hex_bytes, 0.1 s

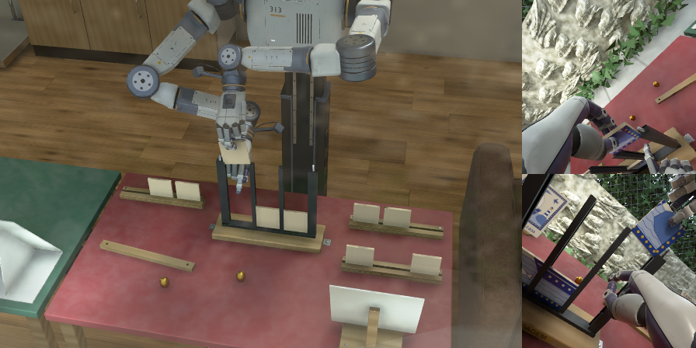R -108 1288 1492, -11 87 -49, -19 -50 -85, 0, tips 33 78 95, 28 110 122, 5 41 64, -10 37 59, -22 37 54. L -115 1094 1443, 13 99 -6, 24 3 97, 3, tips 16 -39 125, 24 -57 125, 7 -56 126, -10 -43 56, -22 -42 51. Base. Camera 1419, -2 64 77, 100 4 0

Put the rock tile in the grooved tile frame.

800800800800800800FFF8008008008008008008008008008008008008008008007E680482D7FD8577FFFFF800800800800800800800800800800800800800800800800800800
